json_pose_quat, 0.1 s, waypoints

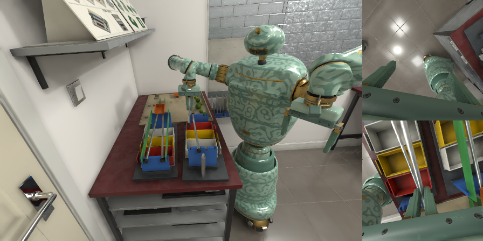R 424 -186 193, 5 3 -100, 76 -66 2, 9. L 384 331 250, 1 0 -100, 0 -100 0, 110. Base. Camera 936 457 592, -50 -71 -50, -80 60 -6
{"right": {"position": [0.424, -0.186, 0.193], "rotation": [0.005, -0.909, -0.415, -0.030], "gripper": 0.009}, "left": {"position": [0.384, 0.331, 0.250], "rotation": [0.000, -1.000, 0.000, -0.004], "gripper": 0.110}, "base": [0.000, 0.000, 0.000]}

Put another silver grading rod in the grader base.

{"right": {"position": [0.423, -0.078, 0.167], "rotation": [0.008, -0.903, -0.429, -0.026], "gripper": 0.000}, "left": {"position": [0.383, 0.331, 0.250], "rotation": [0.000, -1.000, -0.001, 0.000]}}
